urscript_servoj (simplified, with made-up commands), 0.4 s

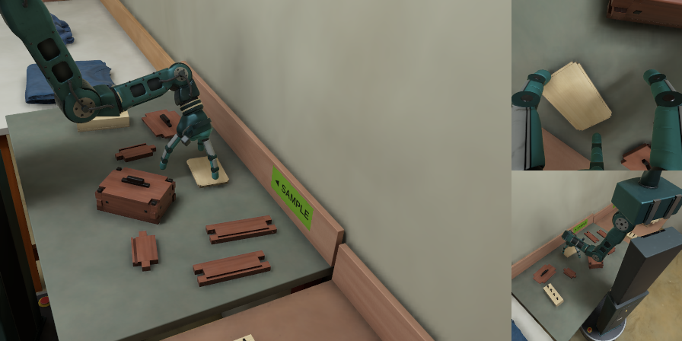R joints -32 12 87 -38 -89 -110, 438 147 45, -4 -1 -100, -75 67 2, 148, tips 0 -84 153, 74 42 152, -73 42 152. Torso joints 811. Base. Camera 513 -1072 860, 7 82 -56, 100 -4 7
servoj([-0.5599, 0.2129, 1.5181, -0.6573, -1.5458, -1.9124])
rq_move(0)
set_thumb([0.000, -0.084, 0.153])
set_index([0.074, 0.042, 0.152])
set_middle([-0.073, 0.042, 0.152])
set_torso([0.811])
set_base([0.000, 0.000, 0.0000])

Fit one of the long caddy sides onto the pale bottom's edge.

servoj([-0.5010, 0.2387, 1.5353, -0.6801, -1.5870, -1.9425])
rq_move(44)
set_thumb([0.000, -0.069, 0.152])
set_index([0.059, 0.034, 0.152])
set_middle([-0.059, 0.034, 0.152])
